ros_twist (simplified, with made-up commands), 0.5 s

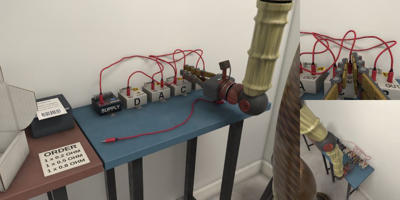R 633 -199 838, 100 -9 3, -9 -99 9, 9. Camera 29 509 1179, 67 -59 -44, -66 -75 -1

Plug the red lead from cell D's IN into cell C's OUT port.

twist: {linear: {x: -0.003, y: 0.003, z: -0.032}, angular: {x: 0.00, y: 0.02, z: 0.00}}
gripper: {position: 0.000}
